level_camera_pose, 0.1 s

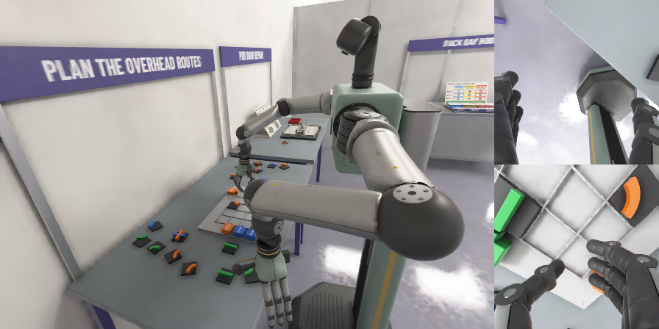R -53 659 1156, -6 100 -1, -92 -6 -38, 27, tips 0 -23 145, 23 20 147, 0 21 147, -23 21 146. L 31 588 441, 2 100 -5, -21 5 98, 126, tips 0 76 145, 23 -74 147, 0 -74 147, -23 -74 147. Base. Camera 1550, -2 41 91, 100 6 0
R487665539494600499408494462027t500500500i500500500m500500500r500500500 L508647360502600495479505598126t500500500i500500500m500500500r500500500 B500500500

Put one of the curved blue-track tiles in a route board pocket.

R493665552495600498407495464026t500501500
